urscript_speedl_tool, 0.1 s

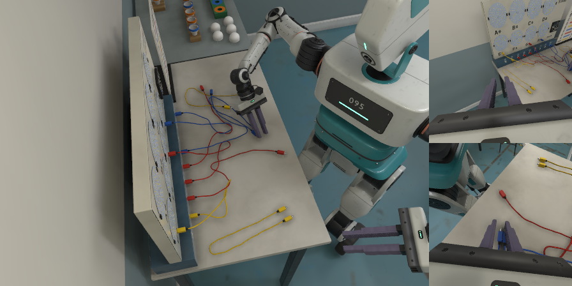R 117 1065 813, 32 82 -48, -83 0 -56, 24. L 266 780 251, -85 50 14, 17 0 99, 24. Base. Camera 1087, -6 81 59, 100 8 0

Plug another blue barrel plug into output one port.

speedl(in_tool([-0.073, 0.004, -0.051, 0.00, 0.00, 0.00]), a=5) # right
rq_move(207) # right
speedl(in_tool([0.000, 0.000, 0.000, 0.00, 0.00, 0.00]), a=5) # left
rq_move(207) # left
set_base([0.000, 0.000, 0.00])
